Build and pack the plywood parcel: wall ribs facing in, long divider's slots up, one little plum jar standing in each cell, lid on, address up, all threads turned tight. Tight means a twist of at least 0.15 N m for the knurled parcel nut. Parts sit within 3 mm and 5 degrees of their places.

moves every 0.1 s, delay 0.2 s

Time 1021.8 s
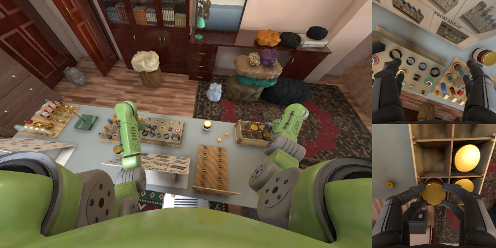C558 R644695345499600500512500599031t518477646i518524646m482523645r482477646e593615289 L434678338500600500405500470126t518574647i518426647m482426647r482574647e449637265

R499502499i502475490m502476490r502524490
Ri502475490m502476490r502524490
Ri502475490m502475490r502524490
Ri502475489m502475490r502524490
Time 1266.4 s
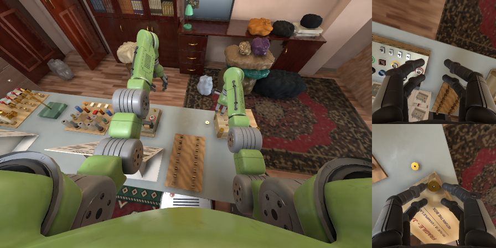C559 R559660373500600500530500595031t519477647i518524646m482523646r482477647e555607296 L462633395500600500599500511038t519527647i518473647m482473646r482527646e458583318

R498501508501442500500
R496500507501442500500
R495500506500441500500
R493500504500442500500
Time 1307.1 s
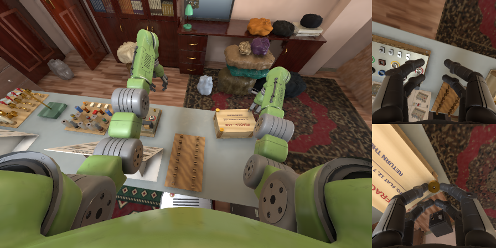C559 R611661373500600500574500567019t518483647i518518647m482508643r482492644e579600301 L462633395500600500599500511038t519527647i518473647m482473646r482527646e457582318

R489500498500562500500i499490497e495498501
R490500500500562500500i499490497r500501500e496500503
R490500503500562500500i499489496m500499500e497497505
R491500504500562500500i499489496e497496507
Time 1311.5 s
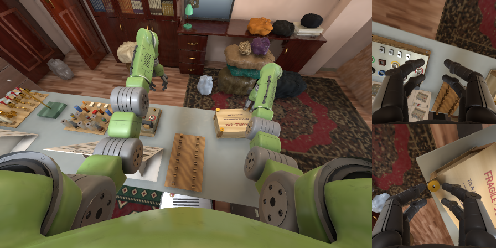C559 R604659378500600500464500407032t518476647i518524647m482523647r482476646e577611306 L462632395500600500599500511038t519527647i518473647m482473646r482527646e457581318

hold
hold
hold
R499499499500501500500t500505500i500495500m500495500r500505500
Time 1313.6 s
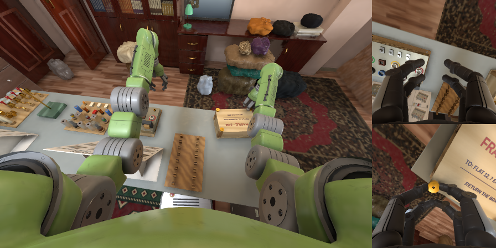C559 R607660380499600500406499465017t518484646i518516646m482505643r482495643e579605308 L462632395500600500599500511038t519527647i518473647m482473646r482527646e457581318

R508499496500560500500e505493500
R507499495500560500500e504496500
R506499493500559500500
R505499492500559500500
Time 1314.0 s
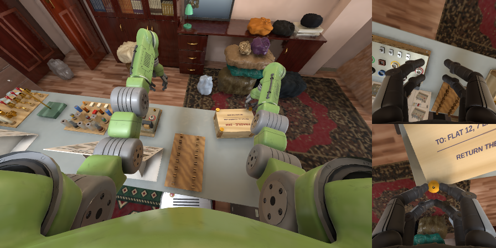C559 R610660380500600500412500547017t518483646i518516646m482505643r482495643e580603308 L462632395500600500599500511038t519527647i518473647m482473646r482527646e457581318

R503500491500559500500
R501499490500560500500
R499499489500560500500
R498500490500559500500
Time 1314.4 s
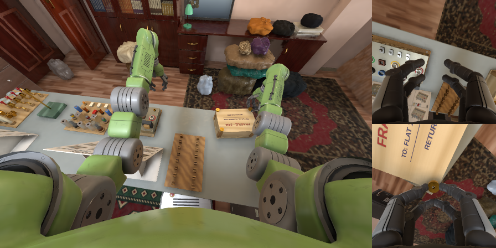C559 R612660377500600500477500597017t518483646i518516646m482505643r482495643e581602305 L462632395500600500599500511038t519527647i518473647m482473646r482527646e457581318

R496500490500559500500
R494499491500560500500
R492499492500560500500e496496498
R492499494500555501500
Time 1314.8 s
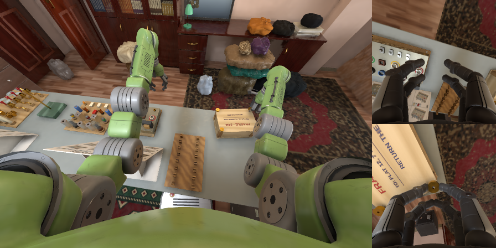C559 R612660373500600501558499582017t518483646i518516646m482505643r482495643e579601302 L462632395500600500599500511038t519527647i518473647m482473646r482527646e457581318

R494500496500536501500
R497499498500515500500
hold
hold
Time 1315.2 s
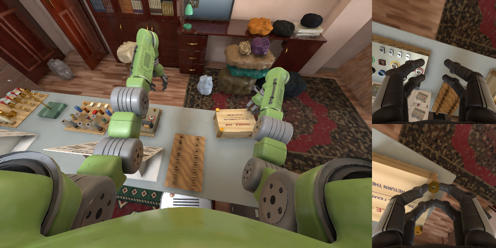C559 R610660372500600500594500534017t517483646i518516646m482505643r482495643e578600300 L462632395500600500599500511038t519527647i518473647m482473646r482527646e457581318

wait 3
R499499498i499466481
Ri499466481
Ri499466481
Ri499466481
Ri498466481
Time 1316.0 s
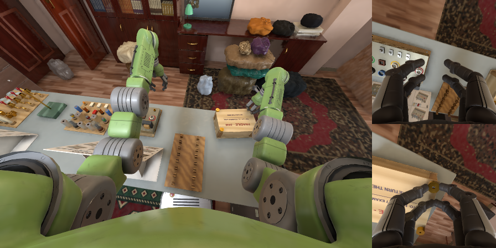C559 R609660372500600500595500532017t517483646i518516646m482505643r482495643e578600300 L462632395500600500599500511038t519527647i518473647m482473646r482527646e457581318

R498498498500504500500i498466481
R498498498500509500500i498466481
R497499498500510500500t502523489i498466481
Ri498466481
Ri498466481
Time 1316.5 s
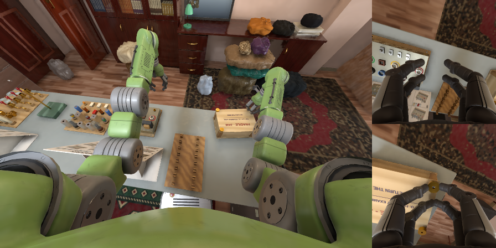C559 R609660371500600500597500525017t517483646i518516646m482505643r482495643e578600300 L462632395500600500599500511038t519527647i518473647m482473646r482527646e457581318

R499499499t501523489i498466481
Ri498466481
R499499499500498500500t500512496i499482493m500487494r500513494
R500499499500493500500t501500500i500499500m500499500r500501500
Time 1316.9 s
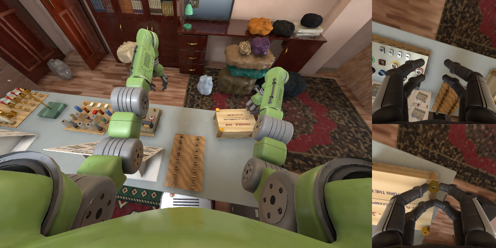C559 R609660372500600500597500522017t518483646i518516646m482505643r482495643e578600300 L462632395500600500599500511038t519527647i518473647m482473646r482527646e457581318

R501499499501489500500t500499500i500501500m500501500r500499500
R501499499501489500500t500499500i500501500m500501500r500499500
R500499499500491500500t500499499i500501499m500501499r500499499
R500498499500495500500t500498499i500502499m500502499r500498499
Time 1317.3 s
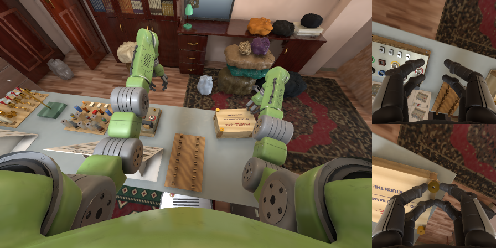C559 R610660372500600500594500535022t518481647i518519647m482507644r482493644e578600300 L462632395500600500599500511038t519527647i518473647m482473646r482527646e457581318

R499495498500497500500t500491499i500508499m500514501r500487501
R499489497500497500500t500491501i500510500m500517503r500484503
R497481494500493500500t500495501i500506501m500515503r500485503
R494473488500485500500m500509502r500491502
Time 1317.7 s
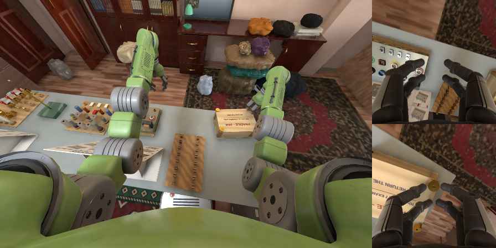C559 R610658372500600500592500540032t518475646i518523646m482514644r482486644e578599301 L462632395500600500599500511038t519527647i518473647m482473646r482527646e457581318

R491467481500475500500
R488463474500466500500
R487462472499463500500r500499500
R488465473499464500500m500501500r500499500
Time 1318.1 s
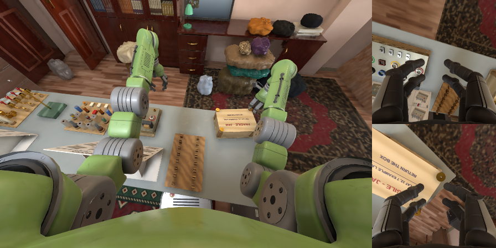C559 R607647366500600501578499562039t518473647i518527647m482526647r482474647e576597297 L462632395500600500599500511038t519527647i518473647m482473646r482527646e457581318

R491472479499470500500
R494482486499480501500e498492495
R496491492498490501500e500494501
hold
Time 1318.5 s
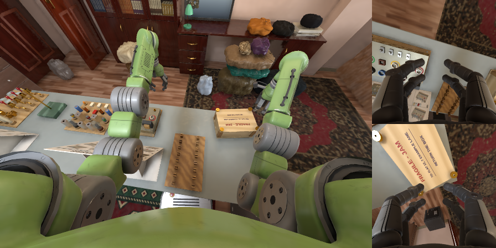C558 R603633357500600501540498592039t518473647i518527647m482527647r482473647e573594288 L462632395500600500599500511038t519527647i518473647m482473646r482527646e458581319

hold
hold
hold
hold
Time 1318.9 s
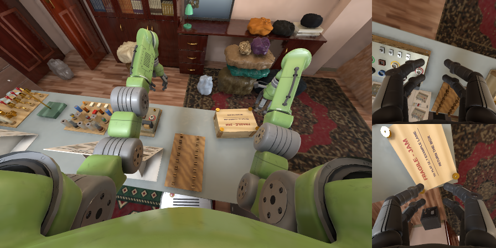C559 R603632356500600500537500593039t518473647i518527647m482527647r482473647e573593288 L462632395500600500599500511038t519527647i518473647m482473646r482527646e457581318

hold
R499501499
R499502499
hold
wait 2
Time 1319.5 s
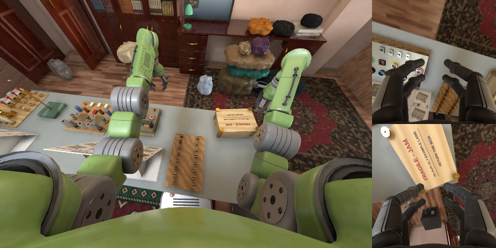C559 R603632356500600500537500593039t518473647i518527647m482527647r482473647e573593288 L462632395500600500599500511038t519527647i518473647m482473646r482527646e458581318

hold
hold
hold
hold
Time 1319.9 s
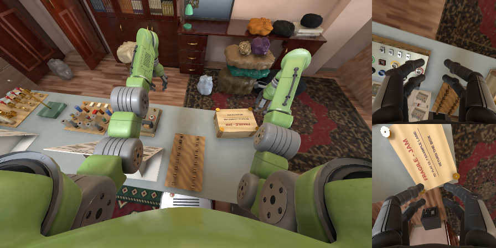C559 R603632356500600500537500593039t518473647i518527647m482527647r482473647e573593288 L462632395500600500599500511038t519527647i518473647m482473646r482527646e458581318

hold
hold
hold
hold
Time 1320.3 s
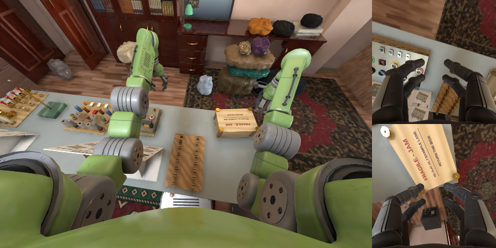C559 R603632356500600500537500593039t518473647i518527647m482527647r482473647e573593288 L462632395500600500599500511038t519527647i518473647m482473646r482527646e458581318

done
